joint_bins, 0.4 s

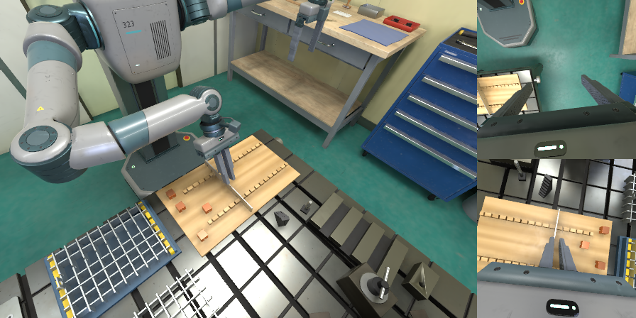R joints 80 26 -86 112 -123 91 84, 634 -64 90, 41 -1 -91, 0 -100 1, 13. L joints 119 72 -96 111 -74 107 -138, 480 450 300, 0 0 -100, 0 100 0, 128. Torso joints 584. Base. Camera 907 -340 662, -42 48 -77, 69 72 8

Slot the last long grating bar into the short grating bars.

123 127 123 126 121 124 131 25 128 128 128 128 128 128 128 255 128 128 128 128
